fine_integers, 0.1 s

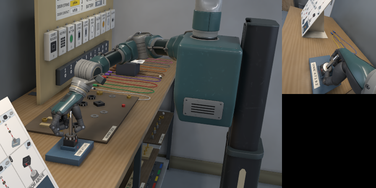R 440 19 66, -19 19 -96, 64 77 2, 24, tips 17 19 106, 17 72 108, 7 44 73, -10 41 63, -22 40 57. Base. Camera 16 1088 605, 17 -93 -32, -98 -20 6
43961,1874,6565,-9726,-27235,-1623,2411,1665,1871,10635,1694,7203,10772,650,4360,7310,-953,4095,6265,-2176,4022,5697,0,0,0

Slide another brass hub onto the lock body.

43930,1954,7828,-9904,-27197,-1689,2090,1677,2137,10632,1691,7213,10767,651,4364,7363,-954,4097,6457,-2166,4027,5772,-12,-14,2
